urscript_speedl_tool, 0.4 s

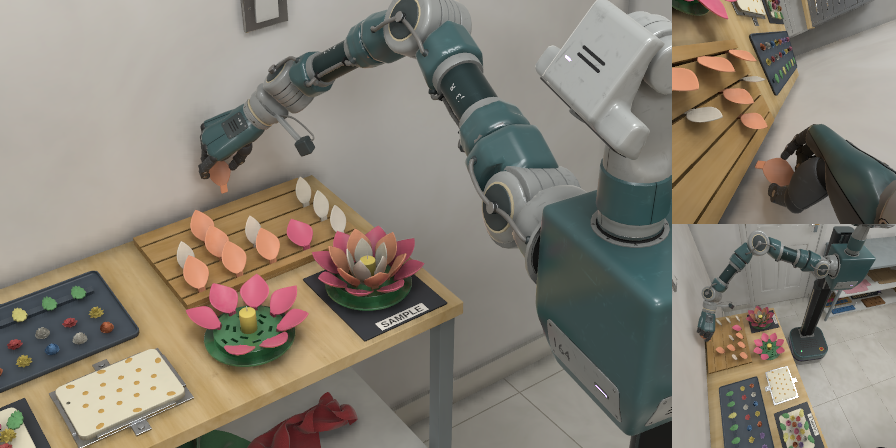R -252 924 1519, -30 84 45, -85 -2 -53, 24, tips 15 20 124, 15 72 125, 6 44 65, -10 42 58, -22 41 52. Base. Camera 1035, -3 57 82, 100 5 0

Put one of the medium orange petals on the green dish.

speedl(in_tool([0.043, 0.032, -0.078, 0.03, 0.00, 0.03]), a=5)
rq_move(233)
set_thumb([0.000, 0.000, 0.000])
set_index([0.000, 0.000, 0.000])
set_middle([0.000, 0.000, 0.000])
set_ring([0.000, 0.000, 0.000])
set_little([0.000, 0.000, 0.000])
set_base([0.000, 0.000, 0.000])
